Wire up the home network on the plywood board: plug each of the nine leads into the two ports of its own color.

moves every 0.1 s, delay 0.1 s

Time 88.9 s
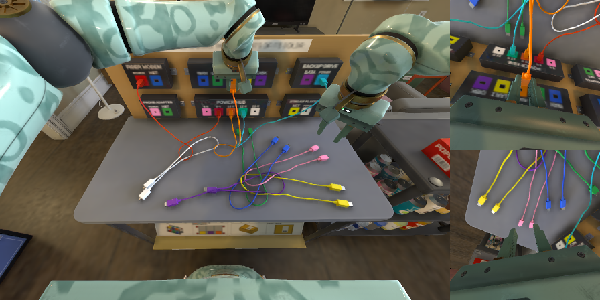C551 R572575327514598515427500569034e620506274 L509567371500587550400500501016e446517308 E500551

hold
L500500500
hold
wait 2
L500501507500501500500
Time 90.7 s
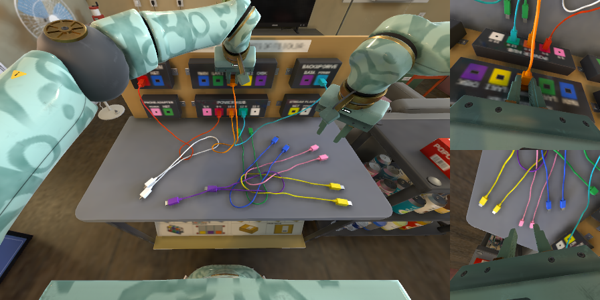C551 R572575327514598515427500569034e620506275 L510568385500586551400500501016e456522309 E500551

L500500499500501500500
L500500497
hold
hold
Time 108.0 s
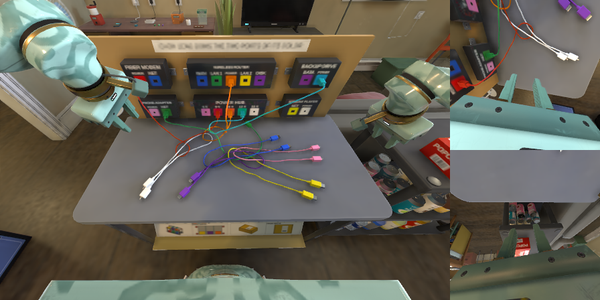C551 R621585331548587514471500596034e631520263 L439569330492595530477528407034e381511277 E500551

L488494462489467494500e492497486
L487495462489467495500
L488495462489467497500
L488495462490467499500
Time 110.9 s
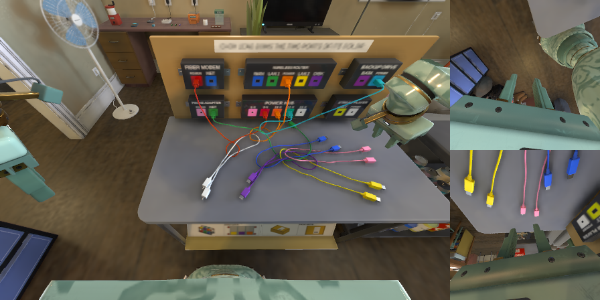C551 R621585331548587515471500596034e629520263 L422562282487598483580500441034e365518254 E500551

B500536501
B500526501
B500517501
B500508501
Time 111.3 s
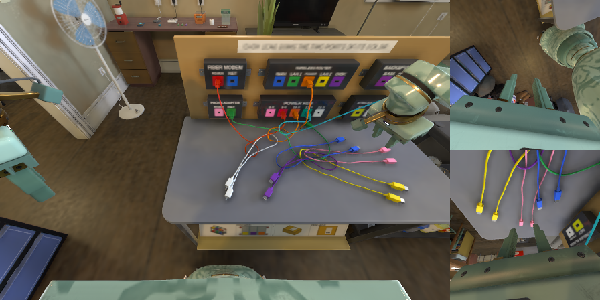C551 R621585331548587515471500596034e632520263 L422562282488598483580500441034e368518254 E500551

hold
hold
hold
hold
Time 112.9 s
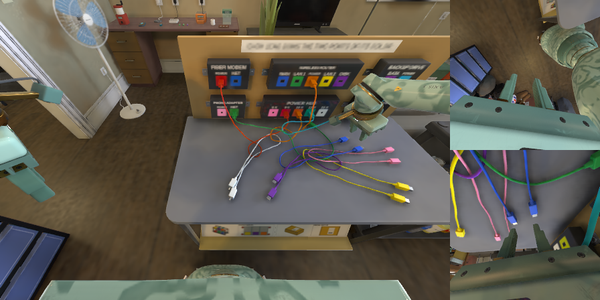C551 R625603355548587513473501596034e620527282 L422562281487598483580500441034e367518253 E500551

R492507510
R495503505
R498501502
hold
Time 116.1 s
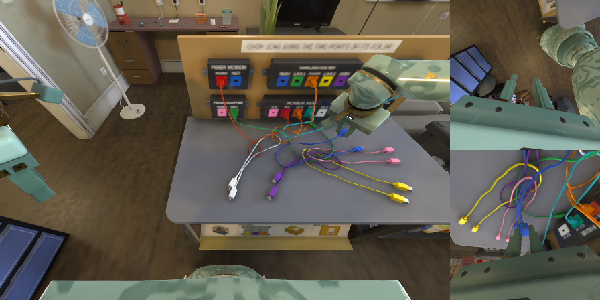C551 R592584339534590527438500579016e623516275 L422562281487598483580500441034e367518253 E500551

R445480493500482502500
R444481495500482502500
R443482497501482501500
R444483499502482501500
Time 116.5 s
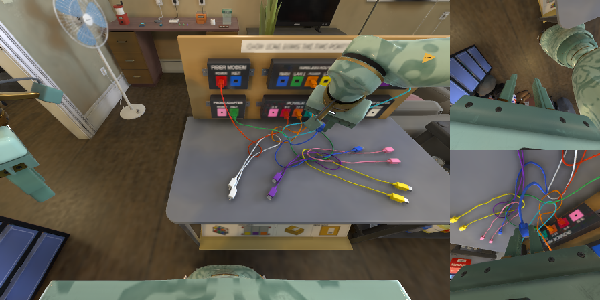C551 R565574337523590536418499557016e613508283 L422562281487598483580500441034e367518254 E500551

R444484503502482501500
R444484506502482500500
R443486511503482499500
R445488516504482499500
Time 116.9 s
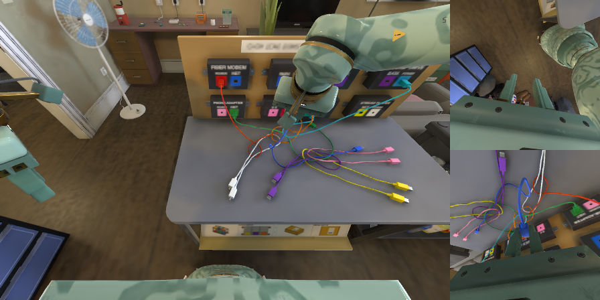C551 R544568338514589542407498536016e603505290 L422562281487598483580500441034e367518254 E500551

R448490524504482500500
R453492531504483500500
R459496541505486499500
R467500547504490499500
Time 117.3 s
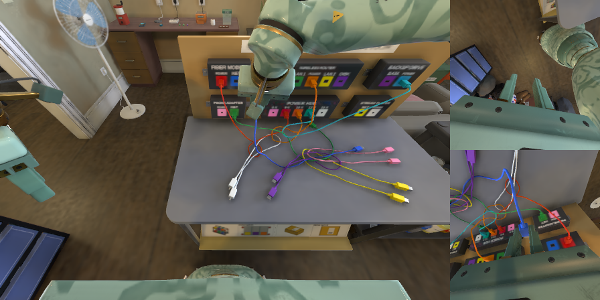C551 R522564348504587549401498511016e587503298 L422562281487598483580500441034e367518254 E500551

R479502545
R490503538502498500500
R497503528
R500502519
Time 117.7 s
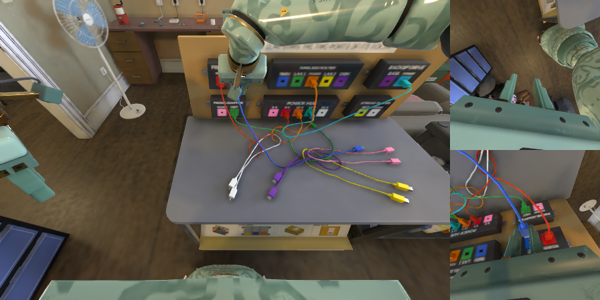C551 R512564366500585552400500501016e575508303 L422562281487598483580500441034e368518253 E500551

R501501510
R501500505
hold
hold
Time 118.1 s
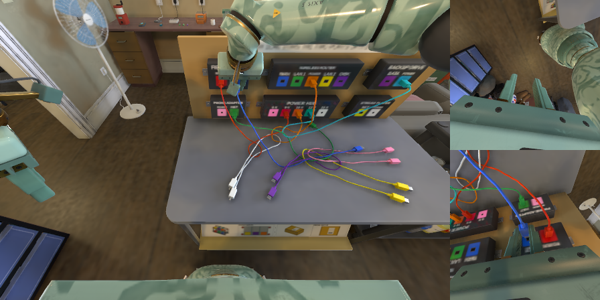C551 R511565372500585553400500501016e573510304 L422562281487598483580500441034e367518253 E500551

hold
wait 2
R500502507499500500500
R499504514498499500500
R499503516
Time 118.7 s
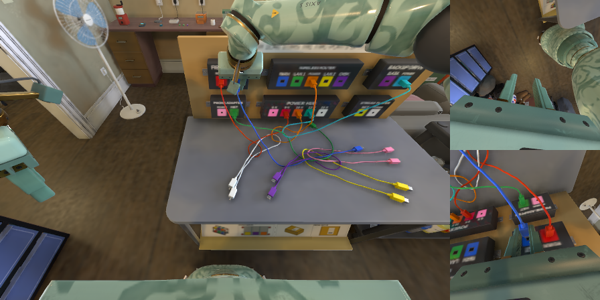C551 R511566374500585552400500501016e572511305 L422562282487598483580500441034e367518254 E500551

R500500515
R500499514
R500499515
R500500517503500500500
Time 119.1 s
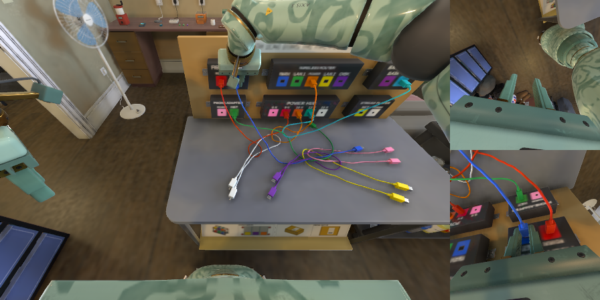C551 R511566381500586551400500500016e568513306 L422562282487598483580500441034e367518254 E500551

R501500519504500500500
R501500516504500500500
hold
hold
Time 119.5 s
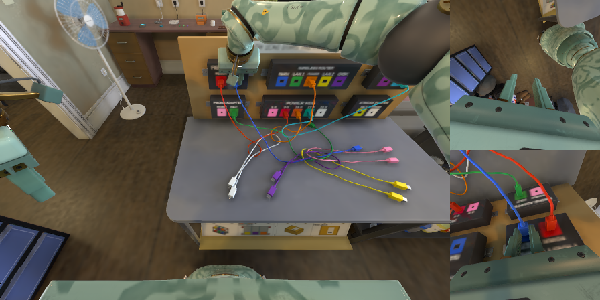C551 R511566384500586552400499500017e565515308 L422562282487598483580500441034e367518255 E500551

R501500505502500500500
R501500499500500500500
R500500498
R500500498
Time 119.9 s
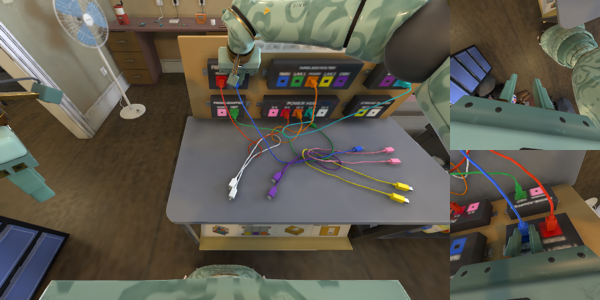C551 R511566382500586552400499501017e566514306 L422562281487598483580500441034e367518253 E500551

hold
hold
R500500498499500500518
hold
hold
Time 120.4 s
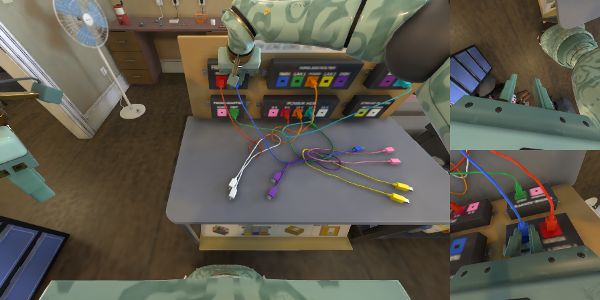C551 R511566382500586552400500501032e566514306 L422562281487598483580500441034e367518253 E500551

hold
hold
hold
R502495489
R504491477
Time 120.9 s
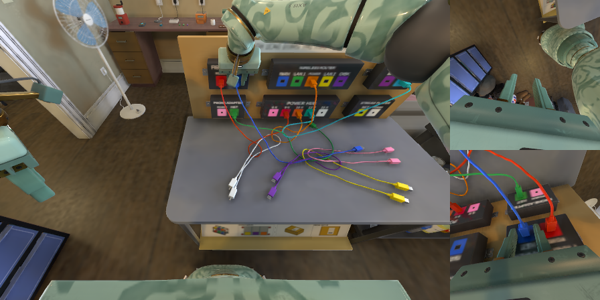C551 R511566382500586551400500501034e566514306 L422562281487598483580500441034e367518253 E500551

R513489466
R523491461499502500500
R535496460498507501500
R545501463496511501500
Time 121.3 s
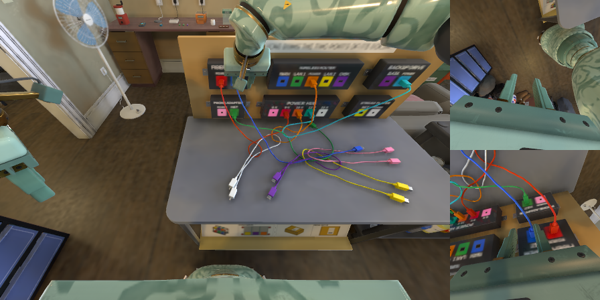C551 R517563369500586551400499502034e578508303 L422562281487598483580500441034e368518253 E500551

R551505470495515501500
R553509476495518502500
R554512481495520502500
R556514484496520501500
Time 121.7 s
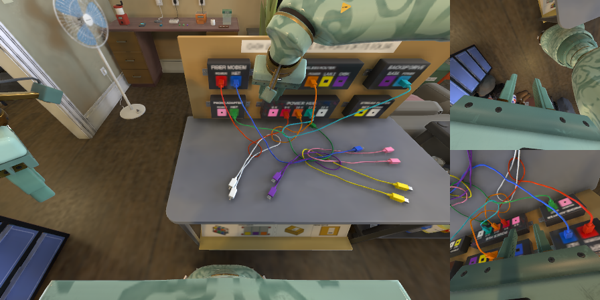C551 R537565356508588546403497522034e595505295 L422562281487598483580500441034e367518253 E500551

R556515487496520500500
R556516488497520499500
R556518491498520499500
R555519493498520499500
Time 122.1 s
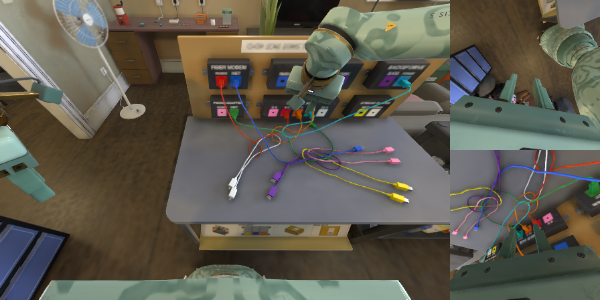C551 R561571350519591537414498550034e608508288 L422562281487598483580500441034e367518253 E500551

R555520494499520498500
R555520495500520498500
R554521496500520498500
R554523497501520497500
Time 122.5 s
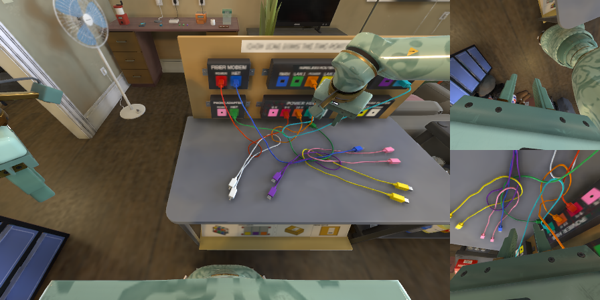C551 R585580348530591528432500573034e618513281 L422562281487598483580500441034e367518253 E500551

R553524498502520496500
R552524499502519496500
R551526500502517496500
R550528501502515496500
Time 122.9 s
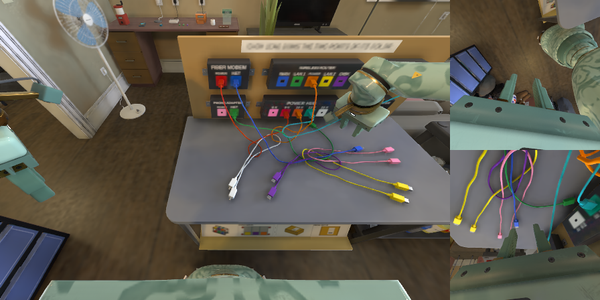C551 R612592347543589518460501592034e623521277 L422562281487598483580500441034e367518253 E500551

R541527501502510497500
R531524501502505499500
R519519501
R510513501
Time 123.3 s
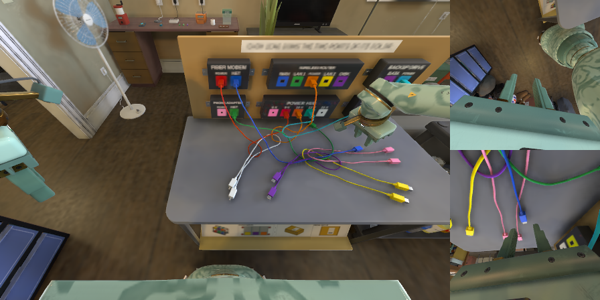C551 R628604347547587514473500596034e625528276 L422562281487598483580500441034e367518253 E500551

R503507501
R500503500
hold
hold
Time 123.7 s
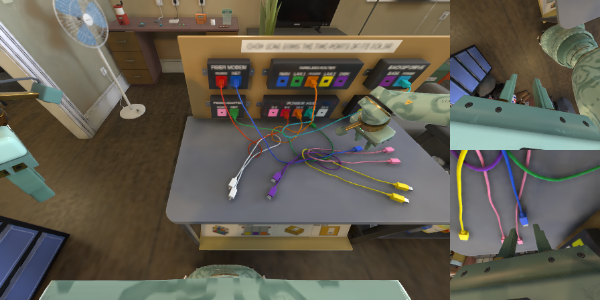C551 R630607347547587514472499596034e625529277 L422562281487598483580500441034e367518253 E500551

hold
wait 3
R502507500
R504515501500501499500
R504517501
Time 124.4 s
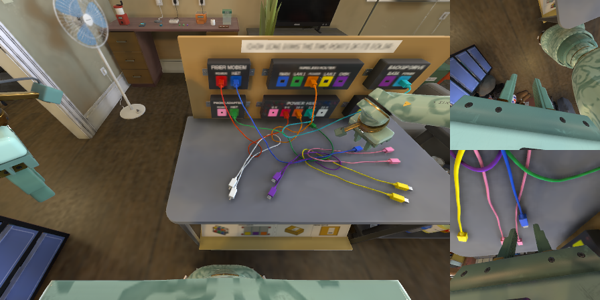C551 R630610348548587514473499596034e624530278 L422562282487598483580500441034e367518254 E500551

R502515501
R501509500
R500504499
hold
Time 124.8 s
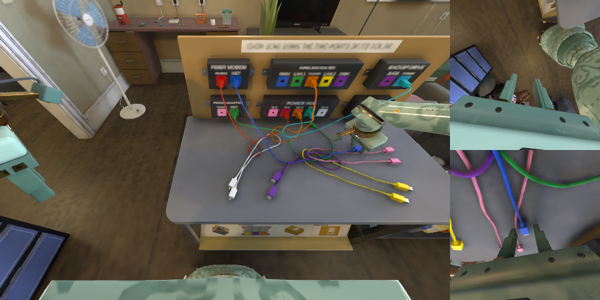C551 R631614348548587514473500596034e624532279 L422562281487598483580500441034e367518253 E500551

hold
hold
R500499500500500500466
hold
hold
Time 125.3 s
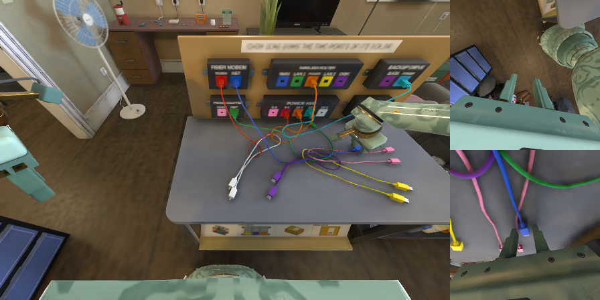C551 R631614348548587514473500596017e624533279 L422562281487598483580500441034e367518253 E500551

hold
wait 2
R498489499
R494477498500499500500
R484467496499497501500
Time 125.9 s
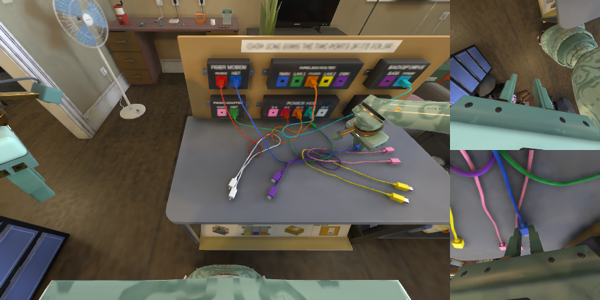C551 R630611348548587514473499596016e624532278 L422562281487598483580500441034e367518253 E500551

R475461494499493502500
R467461494498486503500
R461463493498480504500
R457466494498477504500
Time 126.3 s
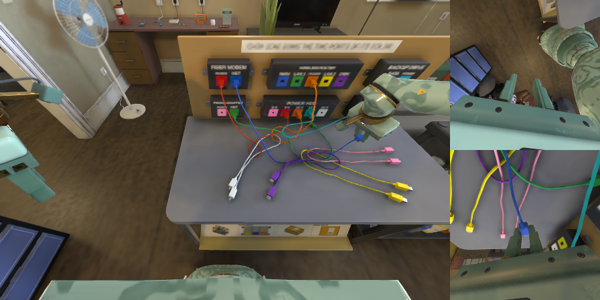C551 R618595346543588520458500591016e626524274 L422562281487598483580500441034e367518253 E500551

R456469495498476504500
R453470496499475503500
R452472497501476502500
R451473499502476501500
